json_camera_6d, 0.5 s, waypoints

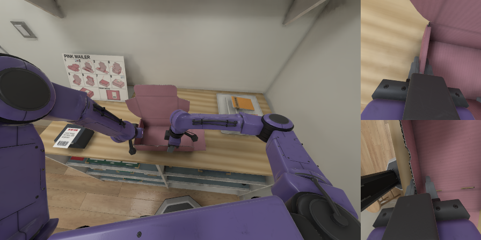R -51 142 636, -26 68 69, 2 -71 70, 26. L -230 77 700, 1 14 99, 100 2 -2, 13. Base. Head -8 52. Camera 1449, 0 -61 -79
{"right": {"position": [-0.051, 0.142, 0.636], "rotation": [-0.965, -0.198, -0.171, 0.021, -0.710, 0.704], "gripper": 0.026}, "left": {"position": [-0.230, 0.077, 0.700], "rotation": [0.024, -0.990, 0.139, 1.000, 0.022, -0.016], "gripper": 0.013}, "base": [0.000, 0.000, 0.000], "head": [-0.138, 0.909]}

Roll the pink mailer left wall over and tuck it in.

{"right": {"position": [-0.032, 0.090, 0.588], "rotation": [-0.933, -0.263, -0.246, 0.022, -0.722, 0.691], "gripper": 0.039}, "left": {"position": [-0.230, 0.078, 0.701], "rotation": [0.037, -0.989, 0.142, 0.999, 0.034, -0.020], "gripper": 0.007}, "base": [0.000, 0.000, 0.001], "head": [-0.134, 0.908]}
